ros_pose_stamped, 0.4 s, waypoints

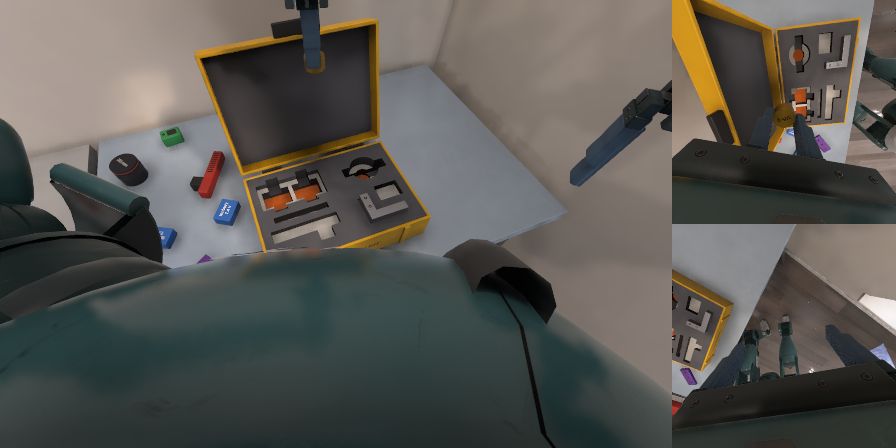R 374 -183 273, 0 0 -100, 0 -100 0, 110. L 456 226 278, 1 -2 -100, -90 -44 0, 29. Base. Head 24 59. Camera 91 28 496, 47 21 -86, 41 -91 0
right_pose: {position: {x: 0.3737, y: -0.1833, z: 0.2732}, orientation: {x: 1.000, y: 0.000, z: 0.000, w: 0.001}}
right_gripper: {position: 0.1100}
left_pose: {position: {x: 0.4565, y: 0.2256, z: 0.2779}, orientation: {x: 0.848, y: -0.529, z: 0.008, w: 0.005}}
left_gripper: {position: 0.0287}
base: {forward: 0.0000, left: 0.0000, turn_left: 0.000}
head: {pan: 0.420, tilt: 1.029}

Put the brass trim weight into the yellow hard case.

right_pose: {position: {x: 0.3738, y: -0.1833, z: 0.2732}, orientation: {x: 1.000, y: 0.000, z: 0.000, w: 0.000}}
left_pose: {position: {x: 0.4709, y: 0.1393, z: 0.1446}, orientation: {x: 0.798, y: -0.603, z: -0.001, w: 0.002}}
left_gripper: {position: 0.0178}
